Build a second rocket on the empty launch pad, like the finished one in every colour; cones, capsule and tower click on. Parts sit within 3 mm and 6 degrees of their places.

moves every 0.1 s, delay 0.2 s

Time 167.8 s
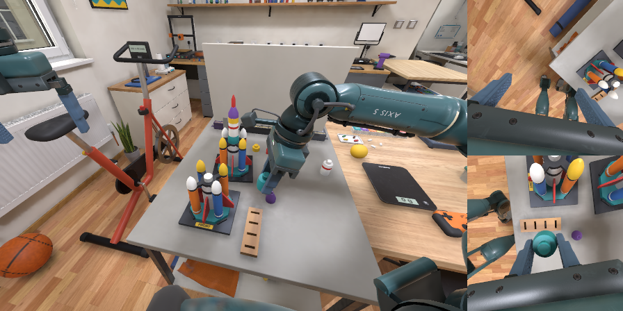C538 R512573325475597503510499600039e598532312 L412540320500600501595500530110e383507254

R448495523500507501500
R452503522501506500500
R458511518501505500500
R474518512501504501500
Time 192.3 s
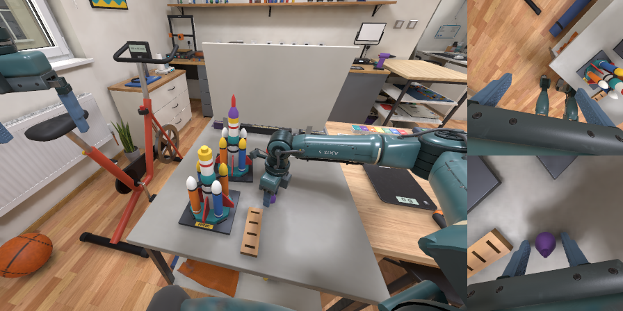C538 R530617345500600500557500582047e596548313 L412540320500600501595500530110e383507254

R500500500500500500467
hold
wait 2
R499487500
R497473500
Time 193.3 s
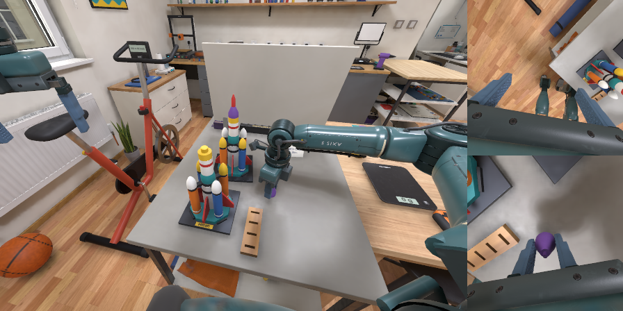C538 R527604345499600500556500583033e595541315 L412540320500600501595500530110e383507254

R473448496500498499500
R472448495500498499500
R469450494500498500500
R466452494500498500500
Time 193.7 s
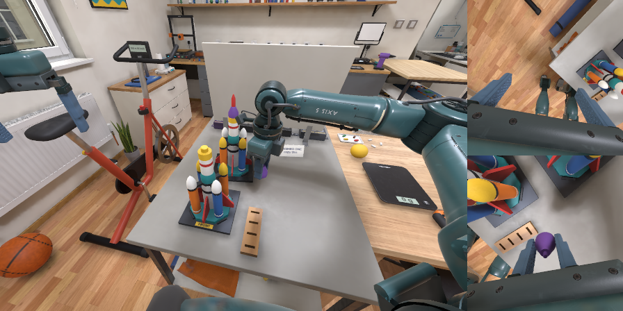C538 R517583343499600501553500585033e588535319 L412540320500600501595500530110e383507254

R461456494500497500500e462473509
R457461493e459466505
R454469492500498500500e457469502
R455478493501498500500
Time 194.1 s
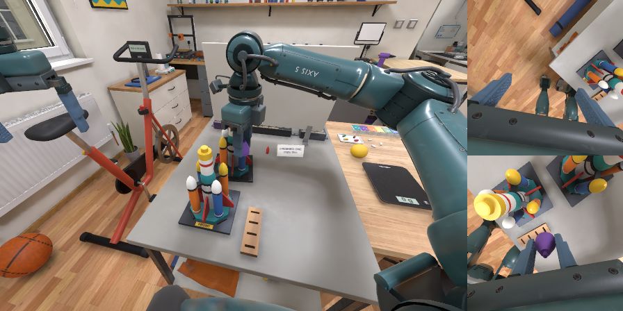C538 R500560340499600500549500587033e568520324 L412540320500600501595500530110e383507254

R467494495
R481508497500499501500
R493509499
hold
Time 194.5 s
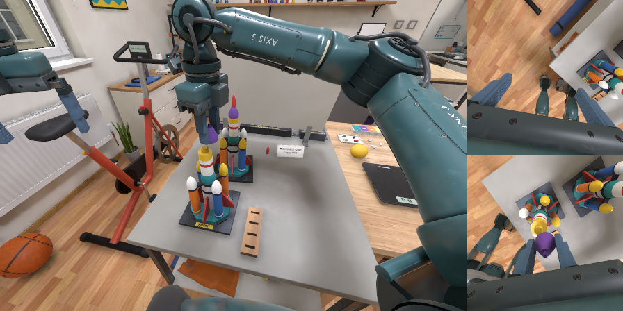C538 R483553337500600501548499588033e555516324 L412540321500600501595500530110e384507254

R500500500
hold
hold
R499502500
R498504500
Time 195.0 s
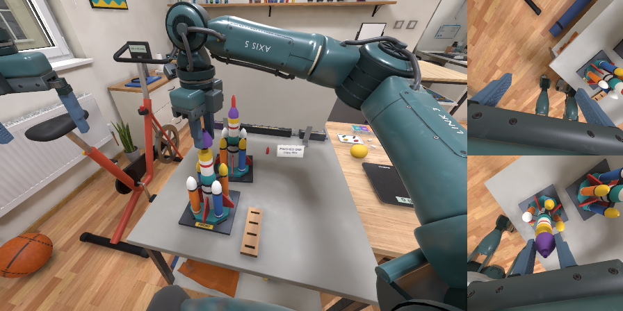C538 R482555337499600500547500588033e554517324 L412540320500600501595500530110e383507254

R497504500499500500500
R498504500
R499505500
R500505500
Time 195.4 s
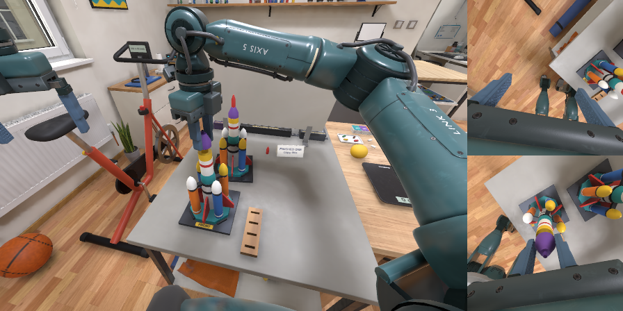C538 R481556337499600500547501588033e554517325 L412540320500600501595500530110e383507254

R500505500
R500505500
R500507500
R500506500
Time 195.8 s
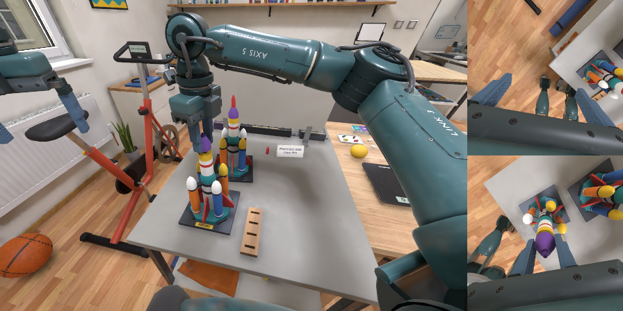C538 R481558337499600500547501588033e554518325 L412540321500600501595500530110e383507254

R500504500
R500504500
R500506500
R500508500
R500510500
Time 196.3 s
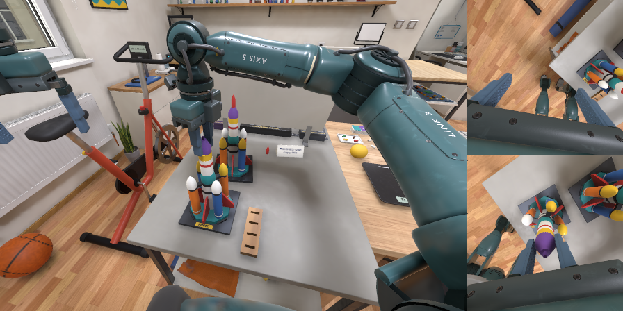C538 R481560337499600500547501588033e554519325 L412540321500600501595500530110e383507254

R500500501500500500500
hold
R500500500
hold
hold
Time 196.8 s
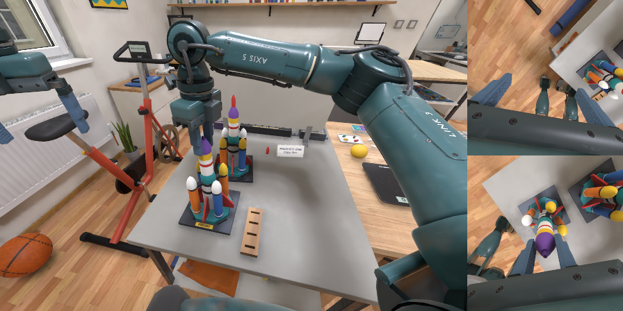C538 R481560337499600500547501588033e554519325 L412540320500600500595500530110e383507254

hold
R500500500500500500513
hold
hold
hold
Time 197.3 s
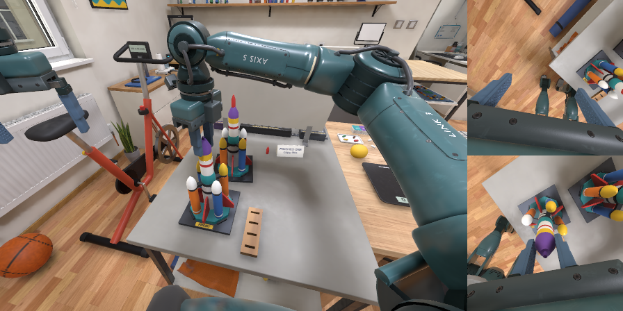C538 R481560337499600500547500588036e554519325 L412540320500600501595500530110e383507254

hold
R500490500
R500476500
R503461503500502500500e498477493
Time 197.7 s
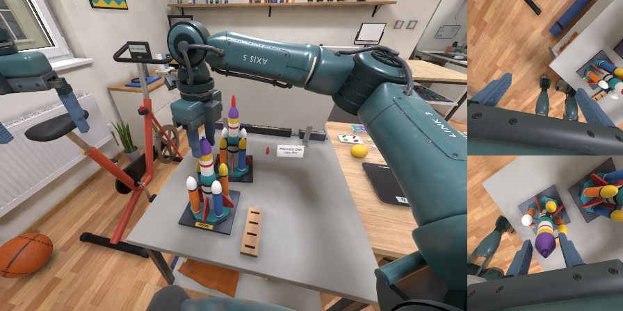C538 R481559337499600500547500588046e554519325 L412540320500600501595500530110e383507254

R507451509500505501500e502466488
R517459521502510503500e513467486
R529476535503516505500e525483491
R537495545504519506500
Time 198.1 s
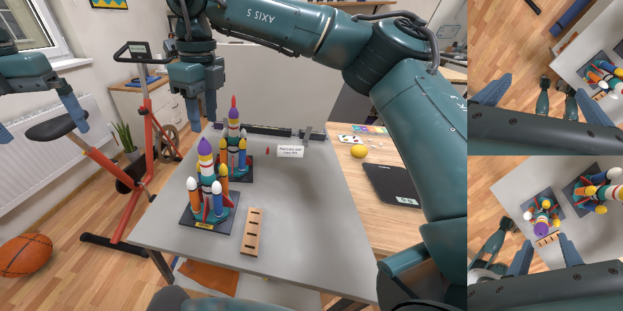C538 R483542340497600501552501585046e554510322 L412540321500600501595500530110e383507254

R540511547505519505500
R538522545505519504500
R536527544505519504487
R535532542506519504500
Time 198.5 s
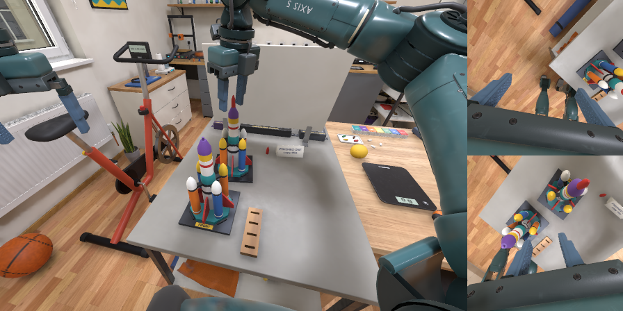C538 R502544361490599510576501565046e569510320 L412541320500600501595500530110e383507254

R534536540507519504500
R532540537507519503500
R530543536507519503500
R528545535507519502500
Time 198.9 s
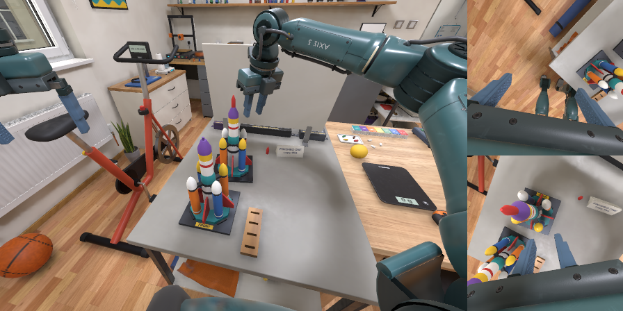C538 R517560379489597522592501540033e579519320 L412541320500600501595500530110e383507254

R527546533507519502500e507517501
R525548533507519501500
R524549533508519500500
R520549531507516500500
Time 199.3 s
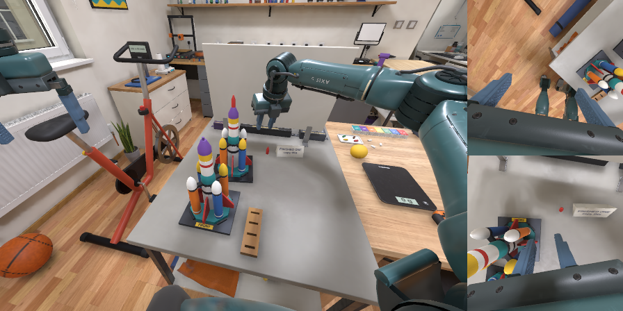C538 R529580395495594534599501511033e582527321 L412541321500600501595500530110e383507254

R515548528505513500500
R509542522503508500500
R503532516
R500517509
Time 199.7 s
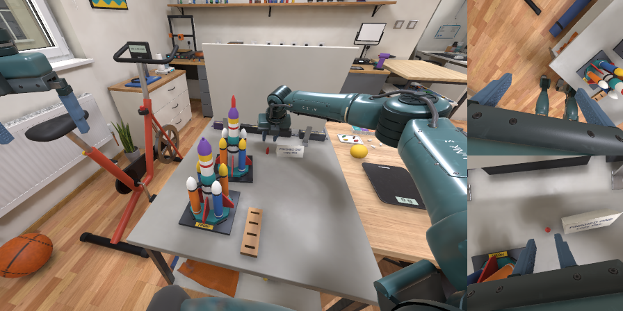C538 R537599406503592540600501492033e579535323 L412541320500600501595500530110e383507254

R499506503
R499500500501500500500
R499500500
hold
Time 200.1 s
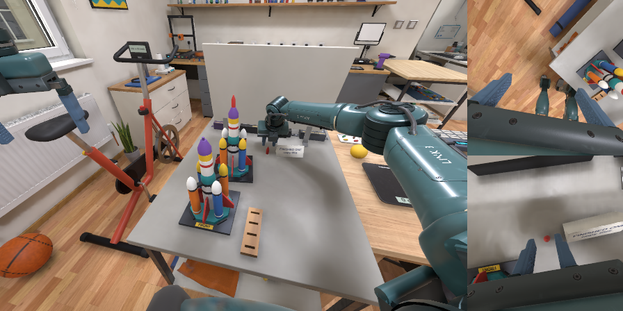C538 R537606409503591541600501491033e575540324 L412541320500600501595500530110e383507254

R500505502
R500511503501500500500
R500517503502500500500
R501520502
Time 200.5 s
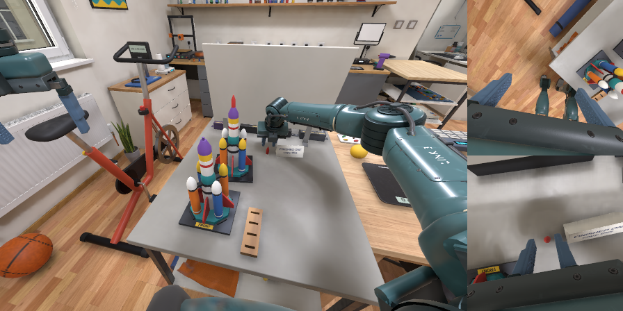C538 R537607410503591542600501491033e574540324 L412541320500600501595500530110e383507254

R500520500
R500516500
R500510500
hold
